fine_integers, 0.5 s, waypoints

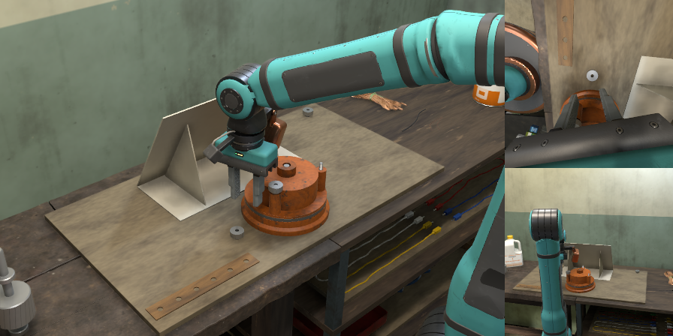R 484 122 110, 0 -1 -100, 95 32 0, 39. Camera -311 791 841, 64 -55 -54, -65 -76 0
48355,12163,10961,18307,25481,-77,3906

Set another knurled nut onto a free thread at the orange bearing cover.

49013,14103,5978,10175,29698,-79,3906
